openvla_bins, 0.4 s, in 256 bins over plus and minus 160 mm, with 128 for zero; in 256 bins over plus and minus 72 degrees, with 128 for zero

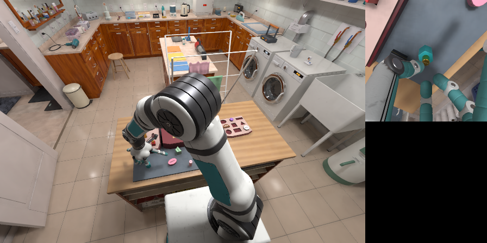R -209 212 781, 0 66 76, -13 75 -65, 21, tips 0 -18 147, 113 -37 129, 11 15 146, -11 15 147, -111 -36 131. Base. Camera 839, 0 -66 -75

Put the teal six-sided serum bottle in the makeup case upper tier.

128 148 151 128 128 128 34 128 128 128 128 128 128 128 128 128 128 128 128 128 128 128 128 128 128
